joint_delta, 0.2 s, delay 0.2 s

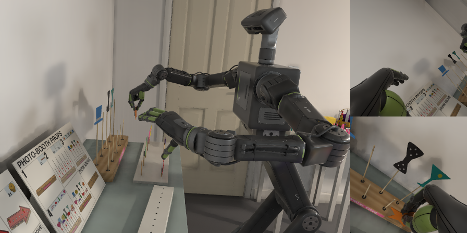R joints 61 58 -55 101 51 -73 43, 558 -318 1014, 4 -1 -100, 100 -8 4, 0, tips 15 40 124, 24 52 126, 6 52 125, -10 42 57, -22 42 51. L joints -28 73 30 90 163 -54 -87, 446 423 1107, 55 -56 -62, -43 44 -79, 96, tips 15 12 123, 21 -106 124, 4 -106 125, -13 -107 122, -28 -104 102. Torso joints 469. Base. Camera 452 1234 1371, -6 -97 -24, -100 5 8

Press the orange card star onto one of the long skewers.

R595455526312562479346500t501512496i498494498m500494496r500501499l500500500 L500500501500500500500500 B500500500
